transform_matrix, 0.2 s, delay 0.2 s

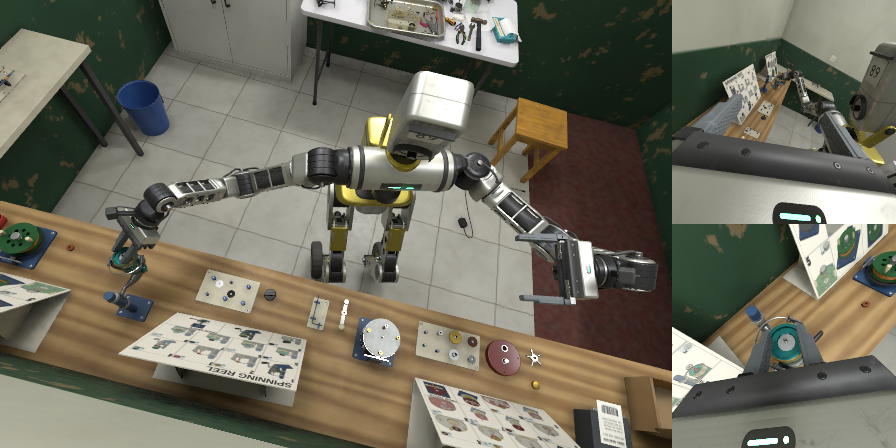R 266 -768 220, 51 -60 -62, -77 -64 0, 35. L 415 166 546, -11 -98 -15, -98 8 19, 110. Base. Camera 625 -291 1161, -44 11 -89, 4 99 11
right matrix: 0.392 -0.769 0.505 0.266 -0.475 -0.640 -0.604 -0.768 0.788 -0.003 -0.616 0.220; gripper: 0.035
left matrix: 0.172 -0.978 -0.115 0.415 -0.173 0.085 -0.981 0.166 0.970 0.189 -0.154 0.546; gripper: 0.110
base: 0.000 0.000 0.000

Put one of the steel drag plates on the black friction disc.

right matrix: 0.392 -0.768 0.506 0.262 -0.476 -0.640 -0.604 -0.760 0.788 -0.004 -0.616 0.227; gripper: 0.040
